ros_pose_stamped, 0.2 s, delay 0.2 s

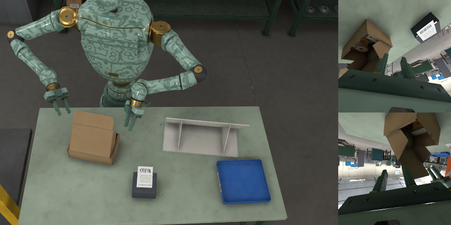R 484 -165 221, 72 60 -35, -69 65 -31, 39. L 495 170 214, 61 -18 -77, 67 64 38, 35. Base. Camera 1418 434 1699, -58 -4 -81, -17 98 7
right_pose: {position: {x: 0.4836, y: -0.1648, z: 0.2206}, orientation: {x: -0.405, y: 0.716, z: 0.102, w: 0.559}}
right_gripper: {position: 0.0394}
left_pose: {position: {x: 0.4946, y: 0.1702, z: 0.2139}, orientation: {x: 0.419, y: 0.842, z: 0.060, w: 0.335}}
left_gripper: {position: 0.0349}
base: {forward: 0.0000, left: 0.0000, turn_left: 0.000}

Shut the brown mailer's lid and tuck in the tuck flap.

right_pose: {position: {x: 0.4914, y: -0.1505, z: 0.2451}, orientation: {x: -0.568, y: 0.595, z: 0.147, w: 0.549}}
right_gripper: {position: 0.0564}
left_pose: {position: {x: 0.5067, y: 0.1639, z: 0.2466}, orientation: {x: 0.591, y: 0.765, z: 0.067, w: 0.246}}
left_gripper: {position: 0.0409}
